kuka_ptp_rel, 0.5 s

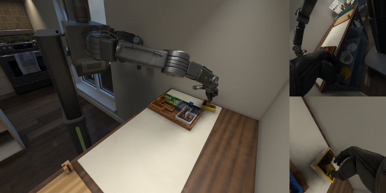R joints 84 50 -113 58 104 -23 -31, 659 -422 78, 15 -27 -95, 87 49 0, 20, tips 13 22 104, 20 55 105, 6 55 105, -8 34 55, -18 32 50. L joints 84 47 -94 110 113 -60 -55, 414 81 169, 0 1 -100, 32 95 0, 24, tips 13 -21 104, 20 -57 105, 5 -57 105, -8 -34 55, -17 -32 50. Torso joints 830. Base. Camera -69 -778 534, 45 71 -54, 85 -52 4

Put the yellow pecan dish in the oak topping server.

R: PTP_REL {A1 -2.78, A2 -1.07, A3 1.87, A4 -2.25, A5 1.17, A6 0.56, A7 -2.24}
R: GRIP(6.6)
R: SET_thumb({thumb_x 0.2, thumb_y 3.2, thumb_z 0.0})
R: SET_index({index_x 0.1, index_y -6.5, index_z 0.2})
R: SET_middle({middle_x -1.0, middle_y -6.6, middle_z 0.1})
L: PTP_REL {A1 0.01, A2 0.04, A3 -0.01, A4 0.07, A5 -0.03, A6 0.02, A7 0.04}
